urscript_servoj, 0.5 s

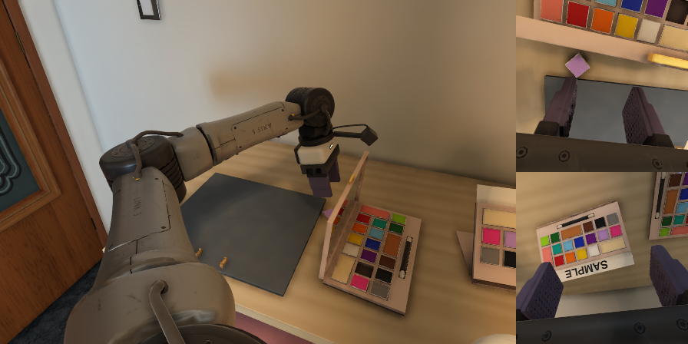R joints 111 22 -92 91 -70 96 -110, 515 -51 1088, 0 0 -100, 0 100 0, 94. L joints 76 50 -72 87 -85 87 -57, 577 288 896, -2 -29 -96, -100 5 0, 51. Torso joints 472. Base. Camera 11 182 1290, 76 36 -54, 41 -91 -3
servoj([1.9364, 0.3797, -1.6008, 1.5852, -1.2290, 1.6704, -1.9239]) # right
rq_move(0) # right
servoj([1.3180, 0.8704, -1.2633, 1.5250, -1.4895, 1.5164, -0.9930]) # left
rq_move(117) # left
set_torso([0.472])
set_base([0.000, 0.000, 0.0000])

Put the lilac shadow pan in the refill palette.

servoj([1.1163, 0.8213, -1.1281, 1.2569, -1.2205, 1.3420, -1.2957]) # left
